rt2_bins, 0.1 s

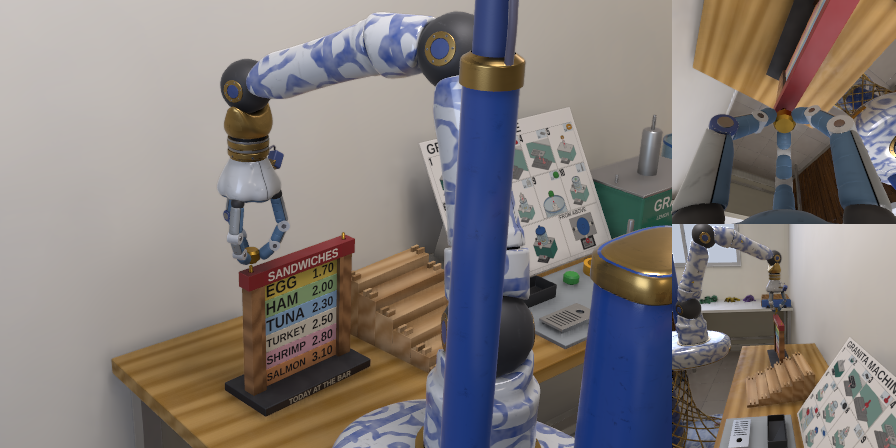R 482 66 258, 1 0 -100, -100 -2 -1, 21, tips 0 -18 146, 16 9 146, -16 9 146. Base. Camera -671 797 865, 73 -56 -38, -61 -79 1

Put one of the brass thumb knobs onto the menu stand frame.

0 128 128 125 128 128 128 244 128 128 128 128 128 128 128 128 128 128 128 128
